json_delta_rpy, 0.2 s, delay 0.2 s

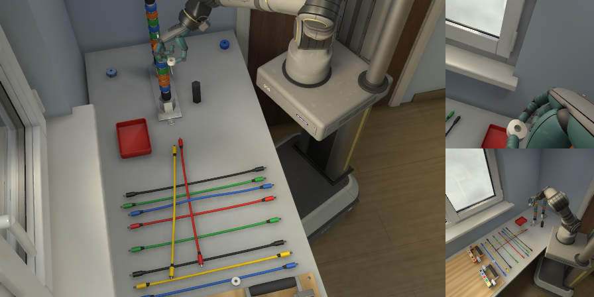R 424 -176 333, 28 34 -90, 78 -63 0, 10, tips 15 23 91, 15 53 92, 5 37 55. Base. Camera 915 683 1344, -35 -45 -82, -79 61 0

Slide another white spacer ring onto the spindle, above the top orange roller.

{"arm": {"position": {"x": -10.7, "y": -39.0, "z": 1.0}, "rotation": {"roll": -0.2, "pitch": 0.3, "yaw": -7.2}, "grip": 0.08, "thumb": {"thumb_x": 0.4, "thumb_y": 1.0, "thumb_z": -0.1}}}
